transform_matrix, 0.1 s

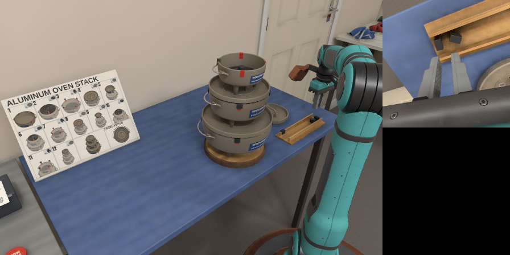R 174 -564 88, 0 0 -100, 53 85 1, 16. Camera 154 708 762, 37 -74 -57, -90 -44 -1
matrix: -0.849 0.528 0.005 0.174 0.528 0.849 0.004 -0.564 -0.002 0.006 -1.000 0.088; gripper: 0.016

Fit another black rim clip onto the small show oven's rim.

matrix: -0.856 0.517 -0.003 0.163 0.517 0.856 -0.002 -0.571 0.001 -0.003 -1.000 0.057
